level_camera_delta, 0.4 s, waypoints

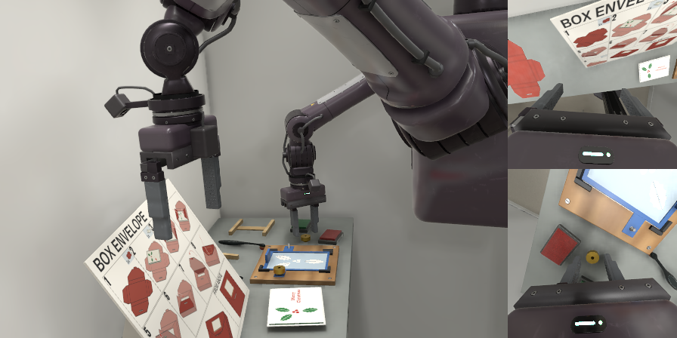R 101 478 1277, 1 100 0, -94 1 -35, 44. L -99 200 625, 1 100 0, 43 0 90, 110. Base. Camera 511, -2 23 97, 100 8 0

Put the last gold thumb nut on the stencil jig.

R499515500500499501500 L500500500 B500500500
